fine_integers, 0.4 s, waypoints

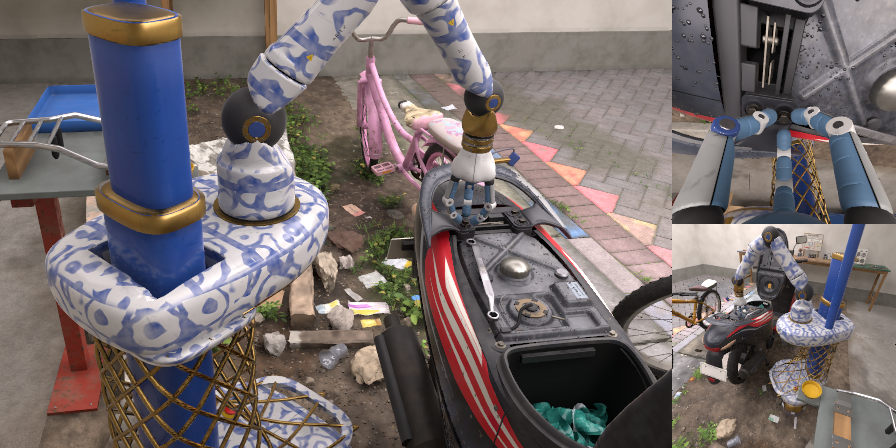R 411 -250 63, 0 1 -100, -87 -49 0, 20, tips 0 -18 147, 16 9 147, -16 9 147. Base. Camera -696 -799 705, 68 55 -49, 64 -77 3
41057,-24970,6288,-27098,15815,60,2037,0,-1805,14666,1595,908,14685,-1573,906,14654,0,0,0

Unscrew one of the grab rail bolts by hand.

41059,-24972,5683,-18533,25396,60,1908,0,-1738,14605,1572,835,14593,-1482,923,14674,23,-16,4
